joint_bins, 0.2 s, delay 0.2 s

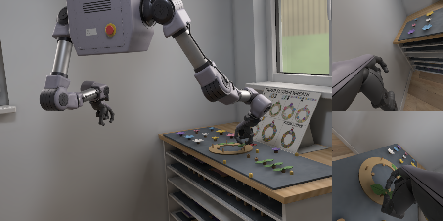R joints 9 25 70 62 -69 -77, 442 -380 45, 0 0 -100, 53 85 0, 7, tips 15 30 108, 22 58 110, 5 44 65, -12 42 58, -28 39 53. L joints -31 1 126 -6 -58 11, 305 290 154, 0 0 -100, -99 -15 0, 33, tips 15 -14 111, 24 -79 112, 5 -44 74, -11 -40 66, -27 -38 59. Torso joints 654. Base. Camera -1310 -872 519, 88 45 -16, 44 -90 -7

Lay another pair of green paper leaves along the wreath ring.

128 128 127 128 128 128 0 128 128 128 128 128 128 128 128 128 128 128 128 128 127 129 128 128 128 128 128 128 87 128 128 128 128 128 128 128 128 128 128 128 128 128 128 128 128 128 128 128
